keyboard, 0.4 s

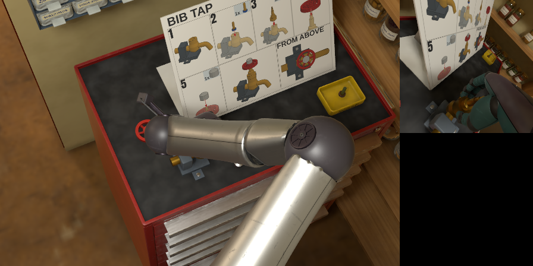R 47 1210 558, -1 100 0, 77 1 63, 25, tips 16 26 124, 24 65 125, 6 66 126, -11 43 56, -22 42 51. Base. Camera 1300, 3 90 43, 100 -4 0

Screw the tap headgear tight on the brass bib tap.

> e47 x15
